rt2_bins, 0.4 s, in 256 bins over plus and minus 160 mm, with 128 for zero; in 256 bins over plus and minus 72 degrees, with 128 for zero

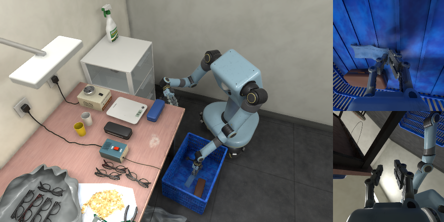R 544 -112 591, 18 97 -18, -77 2 -63, 31. L 513 208 29, 20 10 -98, -88 -42 -22, 3. Camera 1113 885 1840, -30 -59 -75, -89 46 -1

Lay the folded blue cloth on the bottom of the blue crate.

0 128 128 128 128 128 128 180 126 127 127 127 129 128 254
